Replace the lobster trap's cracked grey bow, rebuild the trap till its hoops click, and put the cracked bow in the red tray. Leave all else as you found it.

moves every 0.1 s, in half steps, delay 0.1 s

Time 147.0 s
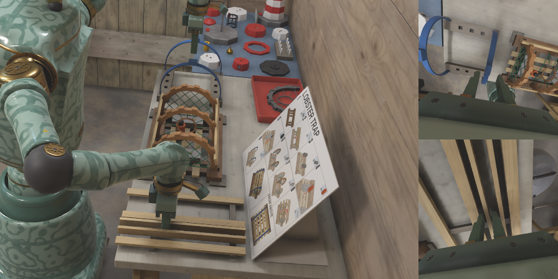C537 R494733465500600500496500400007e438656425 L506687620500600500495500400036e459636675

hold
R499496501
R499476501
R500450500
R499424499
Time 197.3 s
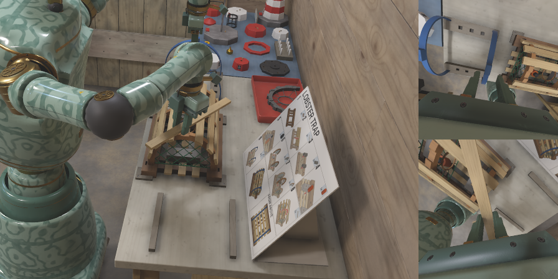C537 R499691512492599507577510438021e463638447 L506688620500600500495500400036e459636675

R507498568503462503500
R507498568503462503500
R507500568503464503500
R506500569503464503500
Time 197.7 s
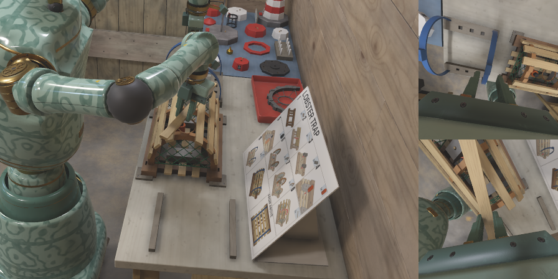C537 R500691527488599505591513462021e471637459 L506688620500600500495500400036e459636675

R506500567503462503500
R506504564503462503500
R505520557503468503500
R503534544501476501500
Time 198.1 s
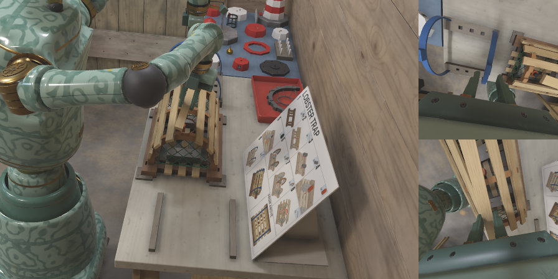C537 R502692541484599503598517487021e477636473 L506688620500600500495500400036e459636675

R502542523
R500540508500496500500
R499526501
hold
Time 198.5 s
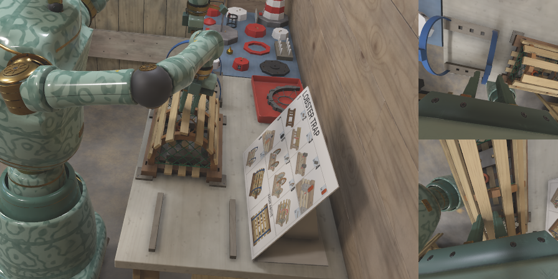C537 R502700545483598501598517496021e480640480 L506688620500600500495500400036e459636675

R499500499
hold
R499500499
R500504500
R500508500
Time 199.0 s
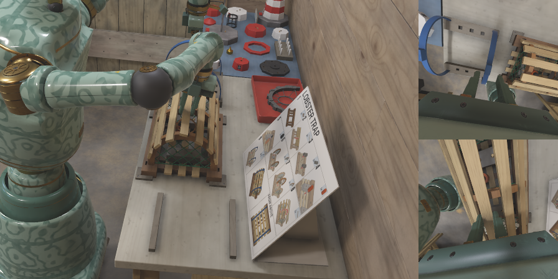C537 R502701545483598501598517495021e480641479 L506688620500600500495500400036e459636675

R500510500
R500510500501498499500
R500508500
R503504500499500496500
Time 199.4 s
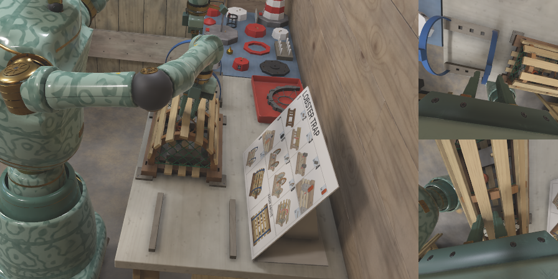C537 R502703545483599501598517496021e481642479 L506688620500600500495500400036e459636675

R504502501500502492500
R503502500500500483500
R500504500500500477500
R499504499499500479500
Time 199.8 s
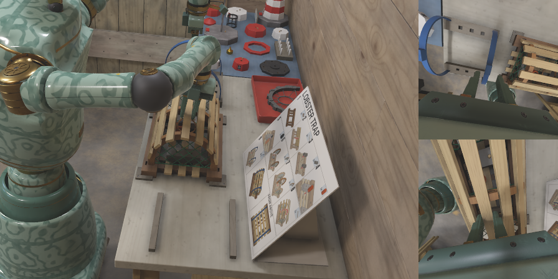C537 R503704545489599501599511496021e480642478 L506688620500600500495500400036e459636675

R497502500500500486500
hold
hold
R499500501500500500510
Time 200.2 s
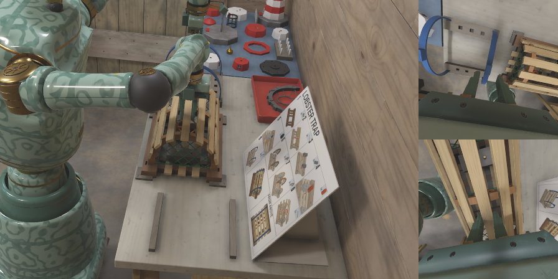C537 R503704545500600501600500496021e480641477 L506688620500600500495500400036e459636675

R499500501500500500508
hold
R499484499
R499460499
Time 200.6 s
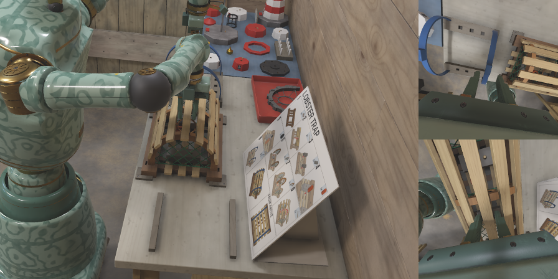C537 R503705545500600501600500496029e480642477 L506688620500600500495500400036e459636675

R499436490
R498422477
R493436446
R488464412
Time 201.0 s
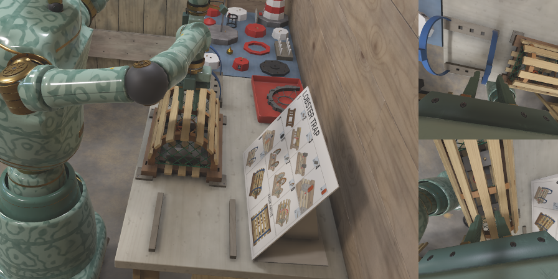C537 R503693543500600501600500496029e477635475 L506688620500600500495500400036e459636675

R487486388
R485492381
R484492382
R484492382
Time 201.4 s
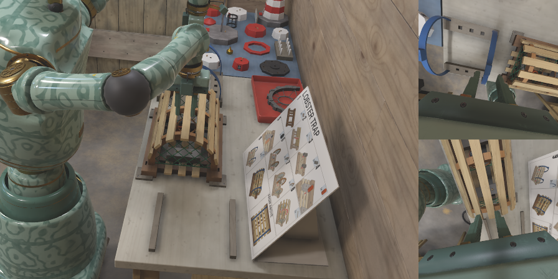C537 R501688522501600501600499496029e468632457 L506688620500600500495500400036e459636675

R485492384
R484492382
R485492384 L500508500
R485492384 L499524501500500500504
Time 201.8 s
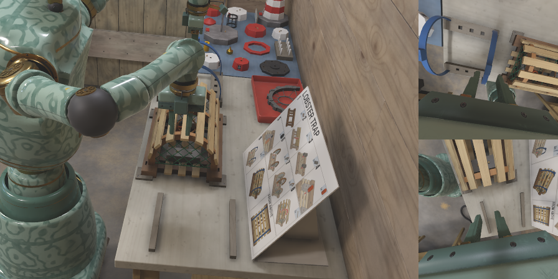C537 R498686498501600502600499496029e454634440 L506688620500600500495500400036e459636675

R488494401 L499530501
R490496426 L499528501
R494496456 L500518500
hold
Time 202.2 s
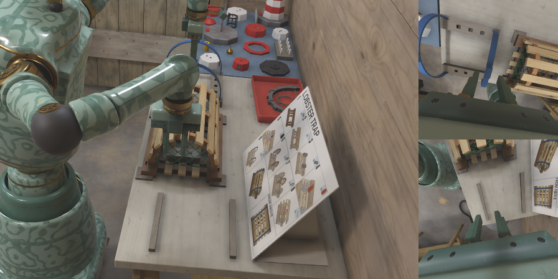C537 R495685478501600502600500496029e441637430 L506693620500600500495500400040e459639676

hold
R500500500
hold
hold
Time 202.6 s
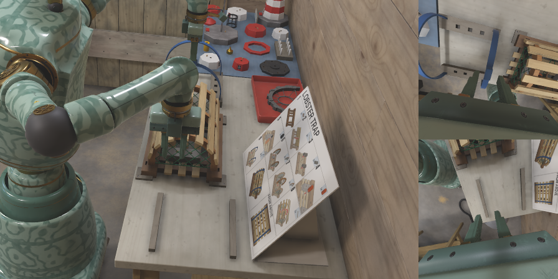C537 R495685476500600501600500496029e440637429 L506694620500600500495499400040e460639676

L497514500
L497530500
L497536500
L499528501
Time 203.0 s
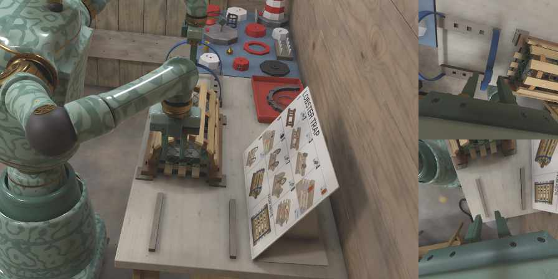C537 R495685476500600501600500496029e440637429 L505698620500600500495500400040e460641676

L499516501
hold
hold
L499500499501500499460
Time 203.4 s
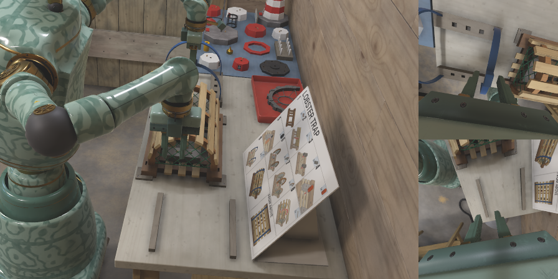C537 R495685476500600501600500496029e440637429 L505701620500600500495500400040e460643676

hold
hold
hold
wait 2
L499478501
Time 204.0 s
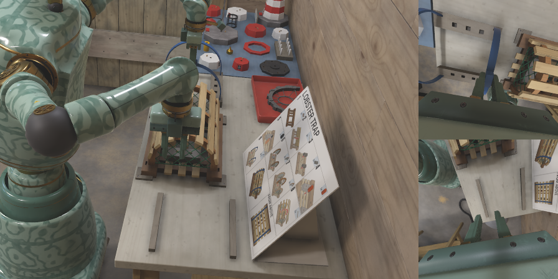C537 R495685476500600501600500496029e440637429 L505701620500600500495500400015e460642676

L499454501
L500428500e492460494
L499416493
L498420466
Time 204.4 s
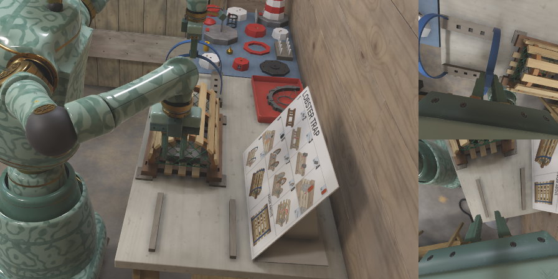C537 R495685476500600501600500496029e440637429 L506691620501600500495500400015e459638676

L497438436
L496464409
L495486397
L494498392
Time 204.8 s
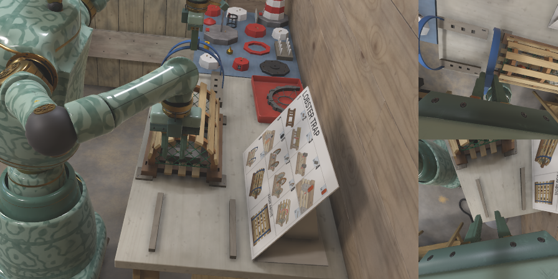C537 R495685476500600501600500496029e440637429 L505680605500600501495501400015e464630668

L495500391497500500500
L496500390
L495500391
L495500391
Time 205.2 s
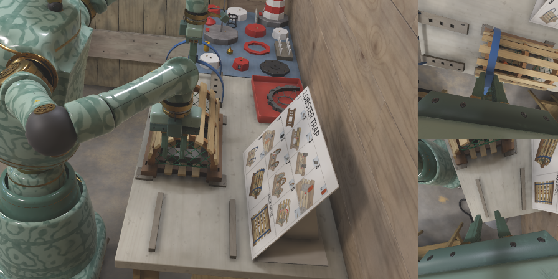C537 R495685476500600501600500496029e440637429 L504680583500600500495500400015e475628652

L494500390
L494500390
L495500391
L495500391
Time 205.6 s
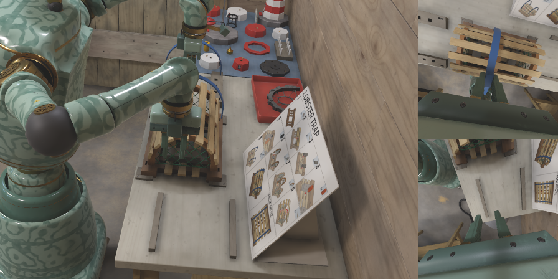C537 R495685476500600501600500496029e440637429 L503680560500600500495500400015e482628632

L495500391
L496500390
L496504392
L496518401
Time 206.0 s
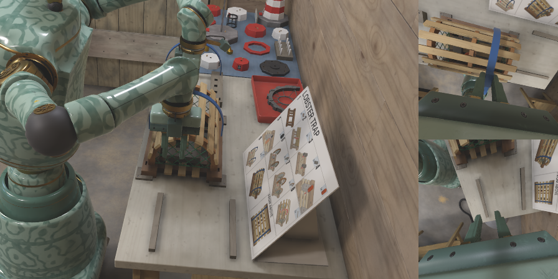C537 R495685476500600501600500496029e440637429 L502680537499600501495501400015e483628610

L497536416497500497500
L500556450
L499566482
L501556499
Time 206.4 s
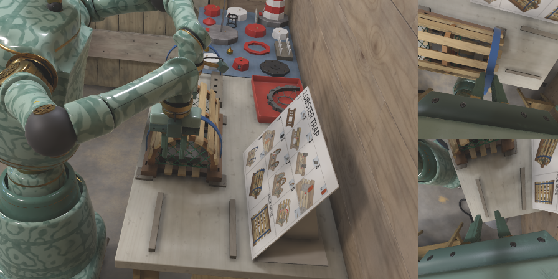C537 R495685476500600501600500496029e440637429 L501688523500600500495500400015e482633593

L501538501
L499520501
L499506501
hold
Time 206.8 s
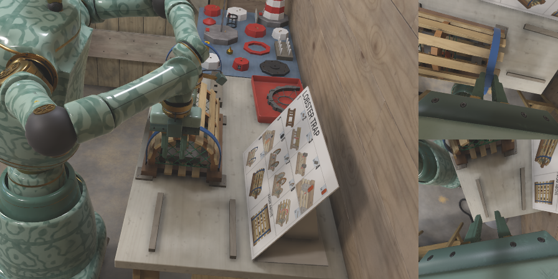C537 R495685476500600501600500496029e440637429 L501696523500600499495499400015e483638594

hold
L499500501
L499504501
L501508501
L501510501501500501500
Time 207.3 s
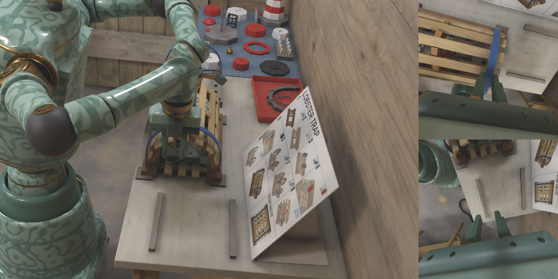C537 R495685476500600501600500496029e440637429 L501696523500600499495499400015e483638594

L501510501
L499510501
L499508501
L499508501
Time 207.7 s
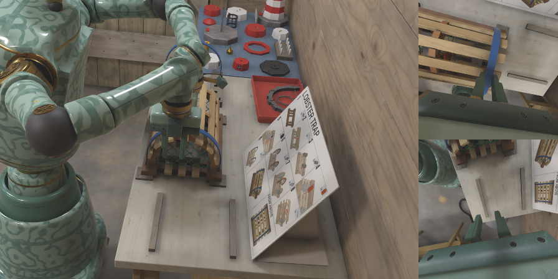C537 R495685476500600501600500496029e440637429 L502698523500600500495500400015e484640593

L500508500
L500510500
hold
hold
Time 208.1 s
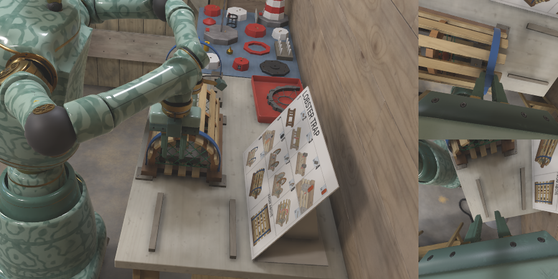C537 R495685476500600501600500496029e440637429 L502700523499600500495500400015e484641593

hold
hold
hold
L499506501
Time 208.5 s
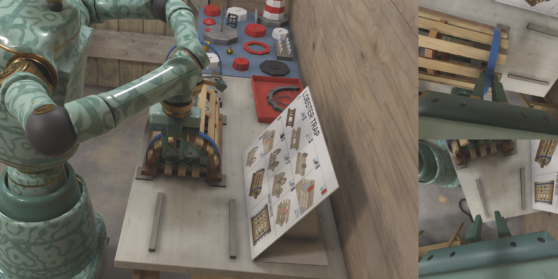C537 R495685476500600501600500496029e440637429 L502700523499600500495500400015e484641593

L499512501
L499514501
L500516500
L500518500
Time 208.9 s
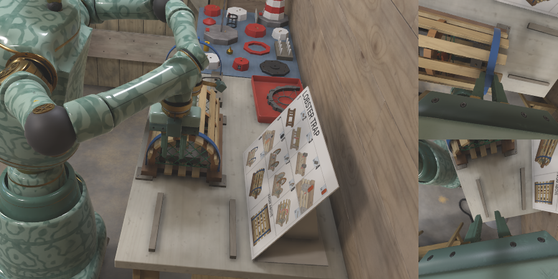C537 R495685476500600501600500496029e440637429 L501701523500600500495500400015e484641594

L501516501
L501510501
L501506501
L501500501
L501496501
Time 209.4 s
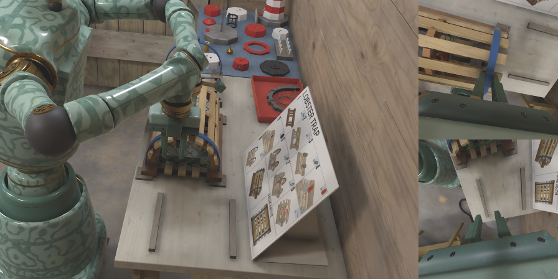C537 R495685476500600501600500496029e440637429 L501701523500600500495500400015e484642593

hold
hold
hold
L499498501
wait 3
L499498501500500500525
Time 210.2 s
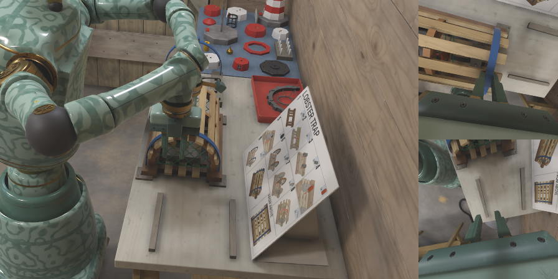C537 R495685476500600501600500496029e440637429 L501701523500600500495500400015e484641593

hold
hold
hold
L500490500
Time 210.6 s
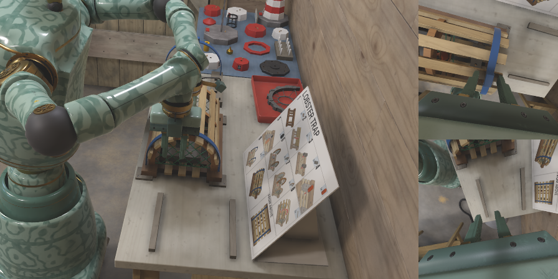C537 R495685476500600501600500496029e440637429 L501701523500600500495500400040e484641594

L500468500
L501444507
L501430521
L501434544
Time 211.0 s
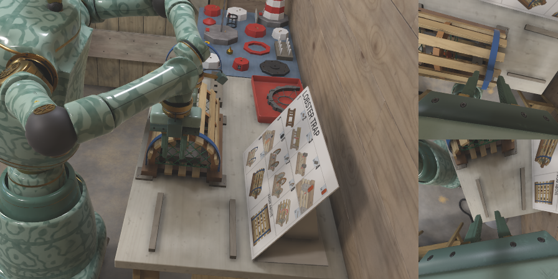C537 R495685476500600501600500496029e440637429 L502693524500600500495500400040e483638594

L503462575
L504488599
L504500610
L503500613
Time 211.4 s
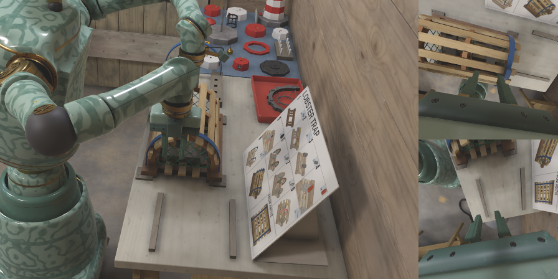C537 R495685476500600501600500496029e440637429 L502687540500600499495499400040e484631608

L502500612
L504500610
L505500612
L505500612
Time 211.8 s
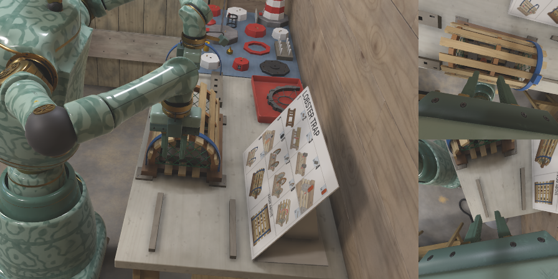C537 R495685476500600501600500496029e440637429 L503686563500600499495499400040e484631631

L503500613
L502500612
L502500612
L504500610
